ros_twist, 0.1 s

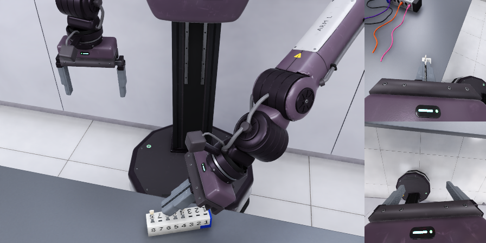R 388 -215 909, 0 0 -100, 0 -100 0, 110. L 648 -31 852, 16 -68 -71, -97 -22 0, 3. Camera 1034 7 1396, -75 -3 -66, -5 100 1

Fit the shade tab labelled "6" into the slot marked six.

right_twist: {linear: {x: 0.000, y: 0.000, z: 0.000}, angular: {x: 0.00, y: 0.00, z: 0.00}}
right_gripper: {position: 0.110}
left_twist: {linear: {x: 0.000, y: 0.000, z: 0.000}, angular: {x: 0.00, y: 0.00, z: 0.00}}
left_gripper: {position: 0.016}
